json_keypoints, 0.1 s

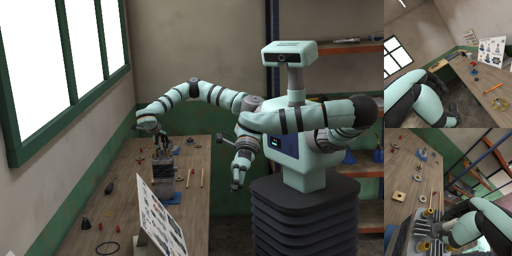R 380 -478 244, 0 0 -100, -88 -48 0, 14, tips 12 28 103, 21 54 105, 5 55 104. L 550 403 413, 41 11 -91, -44 -85 -30, 13, tips 14 -21 91, 14 -57 91, 6 -36 62. Base. Camera 1076 1280 886, -42 -86 -28, -89 45 -7
{"right": {"points": [380.0, -478.1, 363.6, 394.4, -470.1, 243.5, 364.7, -486.3, 243.6], "thumb": [12.4, 28.0, 103.4], "index": [20.8, 54.3, 105.4], "middle": [5.1, 54.7, 104.2]}, "left": {"points": [501.5, 390.0, 521.6, 543.1, 389.2, 407.9, 557.4, 416.9, 417.5], "thumb": [14.2, -21.5, 90.9], "index": [14.2, -57.2, 91.5], "middle": [5.6, -36.1, 62.1]}, "base": [0.0, 0.0, 0.000]}

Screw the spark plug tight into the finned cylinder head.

{"right": {"points": [379.4, -478.9, 363.0, 389.0, -478.4, 242.9, 368.7, -479.0, 243.0], "thumb": [16.3, 48.0, 95.4], "index": [18.2, 41.0, 101.1], "middle": [5.1, 46.9, 101.3]}, "left": {"points": [501.2, 389.8, 521.8, 542.6, 388.9, 408.0, 557.0, 416.9, 417.8], "thumb": [14.1, -21.5, 90.9], "index": [14.2, -57.6, 91.6], "middle": [5.6, -36.4, 61.8]}, "base": [0.0, 0.1, 0.000]}
